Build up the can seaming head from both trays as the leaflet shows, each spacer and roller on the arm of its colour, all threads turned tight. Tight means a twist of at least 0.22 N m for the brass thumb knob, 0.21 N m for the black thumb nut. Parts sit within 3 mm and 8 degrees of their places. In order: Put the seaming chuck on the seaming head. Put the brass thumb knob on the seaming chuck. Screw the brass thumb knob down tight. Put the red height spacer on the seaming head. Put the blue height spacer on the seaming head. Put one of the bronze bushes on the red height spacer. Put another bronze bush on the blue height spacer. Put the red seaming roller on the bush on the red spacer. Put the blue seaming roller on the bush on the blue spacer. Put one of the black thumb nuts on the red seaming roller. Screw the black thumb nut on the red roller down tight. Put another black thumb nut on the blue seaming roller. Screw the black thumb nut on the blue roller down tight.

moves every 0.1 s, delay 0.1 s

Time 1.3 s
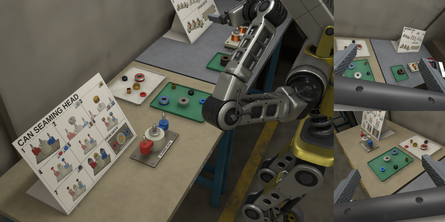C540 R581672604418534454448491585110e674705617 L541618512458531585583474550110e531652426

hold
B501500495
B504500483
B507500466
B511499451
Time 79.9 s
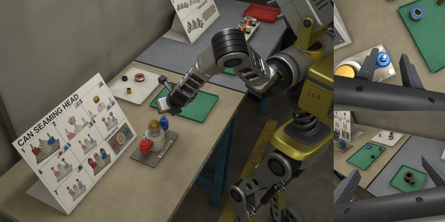C540 R613672623407534487484491598110e705706601 L494717512475579556592500540039e536614451

L506509549502507500500
L504513551502507501500
L504513552502507501503e461538504
L505513553502507501500e462537514
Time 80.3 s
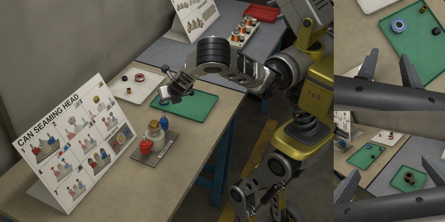C540 R613672623407534487483491598110e705706601 L497721534481577561595500530042e522627452

L505513552502507501500e465534521
L504512551503506501500e469531528
L504512551503506501500e474526535
L504512551502507501500e479521541
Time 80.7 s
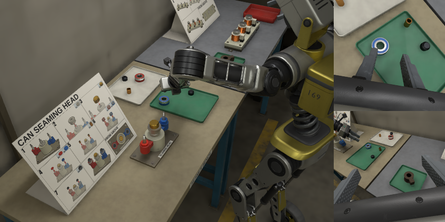C540 R613672623407534487484491598110e705706601 L499727556486575565598500521042e508640465

L504512552502507501503e484517545
L504512552503507500500
L505512549503507500500
L504512543502506501500
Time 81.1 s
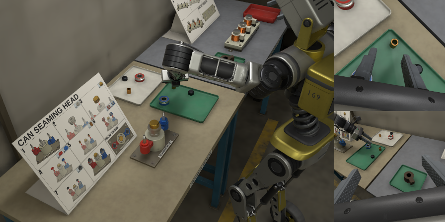C540 R613672623407534487484491598110e705706601 L501732578493573568599500510045e503646485

L503512533502505501500
L501512520
L500510509501502500500e499508510
L499505503e501500507
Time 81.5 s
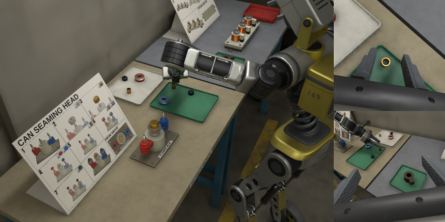C540 R613672623407534487483491598110e705706601 L503737588497572569600500505045e502650495

Le500501502
hold
hold
hold
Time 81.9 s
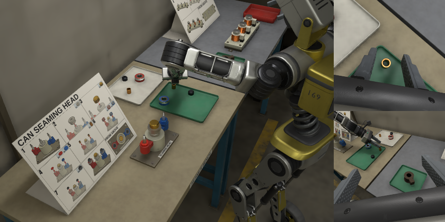C540 R613672623407534487483491598110e705706601 L502738588497572570600500505045e502651496

R500503500 L500502500
R500509500e500509500 L500509500e500508501
R500516500e500517501 L500517500e501516501
R500520500e501520501 L500520500e501520500
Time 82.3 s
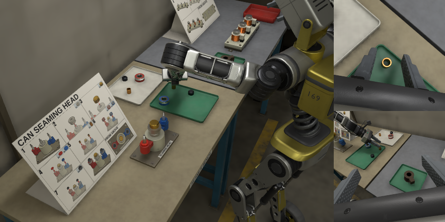C540 R613676623407534487483491598110e705710601 L502742588497572570600500505045e502655496

R500518500e501518501 L500517500e501517500
R500511500e500511501 L500511500
hold
hold
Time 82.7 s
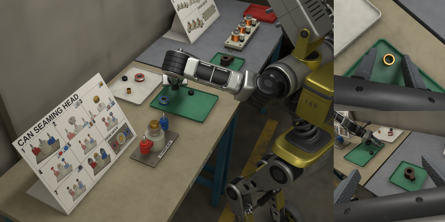C540 R613681624407534487483491598110e705715602 L503747588497572570600500505045e503659496

hold
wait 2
L500500500500500500460
L500500500500500500460
L500500500500500500460
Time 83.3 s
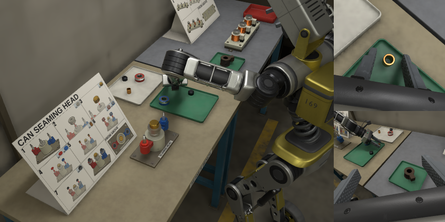C540 R613681623407534487483491598110e705715602 L503747588497572570600500505031e503659496

L500500500500500500481
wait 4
R500497500 L500497500
R500491500e500491500 L500491500e500491499
R500483500e500483499 L500483500e499484499
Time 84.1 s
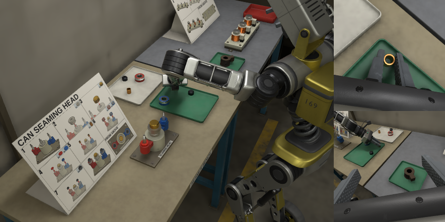C540 R613681623407534487483491598110e705713602 L502746588497572570600500505019e503658496

R500480500e500480498 L500480500e499480500
R500483500e500483499 L500483499e500483500
R500490500e500489499 L500489500e500489500
L500496500
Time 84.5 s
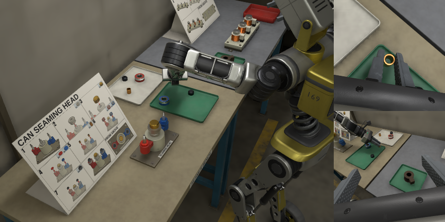C540 R613673624407534487483491598110e705706601 L503738588497572570600500505019e503650496

hold
hold
R500499500
hold
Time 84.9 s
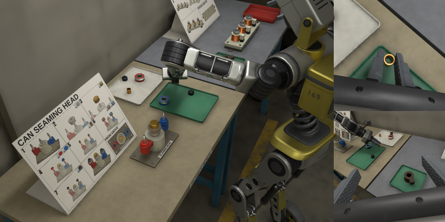C540 R613672623407534487483491598110e705705601 L502738588497572570600500505019e502650496

L500494500
L500483500
L498471492500497500500
L494463481500493500500
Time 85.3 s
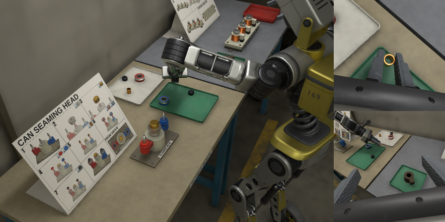C540 R613672624407534487483491598110e705705601 L502733588497572570600500505019e504644494

L490467467500489500500
L487479456499485500500e504489451
L485489449499483500500e503503444
L485493447500483500500e505510442
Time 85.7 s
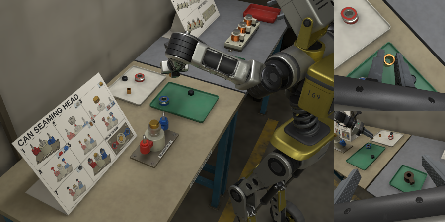C540 R613672623407534487483491598110e705706601 L498720572484572568597500523019e507638474

L486495448500484500500e509513443
L486495451500484500500e513514448
L487496453499485500500e516510454
L488496455499486500500e519502464
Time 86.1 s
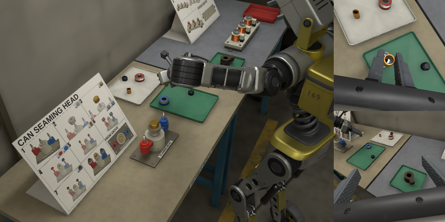C540 R613672623407534487483491598110e705705601 L492718550468571562589500546019e512643451

L488496456500486500500e523490471
L486496453500484500500
L485494448499483500500
L485494444499483500500
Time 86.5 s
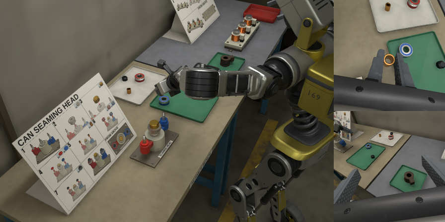C540 R613672624407534487483491598110e705705601 L486716531456571554577499564019e523637439

L485494443499482500500e535477483
L485494444499482500500e534479487
L485494444499482500500e533482489
L486494444500483500500e532488488
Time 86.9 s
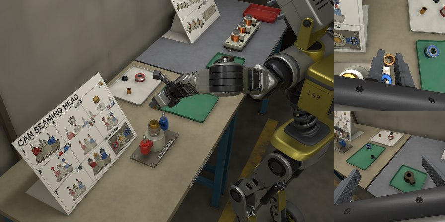C540 R613672624407534487483491598110e705706602 L480713507444572541558500581019e538629432

L486494444500483500500e530495485
L487495448500484500500
L489498455499487500500
L493503468499492500500
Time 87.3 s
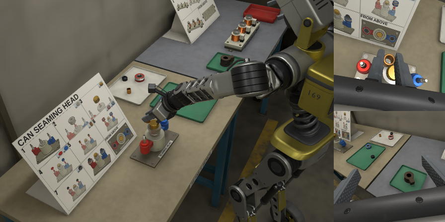C540 R613672623407534487483491598110e705705601 L474711484436572526537499593019e549627428

L496509482
L498509492500499500500
hold
hold
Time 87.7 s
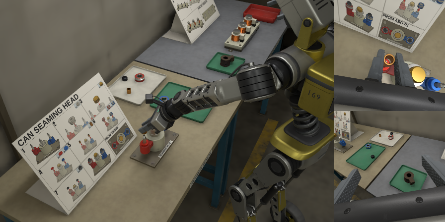C540 R613672623407534487483491598110e705705601 L472714477434572523532499595019e550629426

L500500500
hold
L500502500
L500505500
